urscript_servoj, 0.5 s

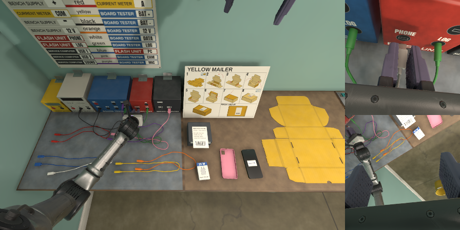R joints 126 -8 -125 38 -39 98 -142, 613 25 643, 0 0 -100, 0 -100 0, 94. L joints -1 20 -6 92 -19 -45 -131, 520 394 65, 75 36 -56, 43 -90 0, 15. Torso joints 492. Base. Camera 219 28 823, 43 21 -88, 43 -90 0
servoj([2.1915, -0.1423, -2.1769, 0.6562, -0.6777, 1.7031, -2.4804]) # right
rq_move(0) # right
servoj([-0.0142, 0.3428, -0.1027, 1.6075, -0.3353, -0.7771, -2.2945]) # left
rq_move(215) # left
set_torso([0.492])
set_base([0.000, 0.000, 0.0000])

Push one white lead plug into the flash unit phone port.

servoj([2.1911, -0.1427, -2.1770, 0.6545, -0.6778, 1.7038, -2.4810]) # right
servoj([0.0027, 0.3428, -0.1019, 1.5742, -0.3562, -0.7358, -2.2822]) # left
rq_move(254) # left
set_base([0.000, 0.000, -0.0001])
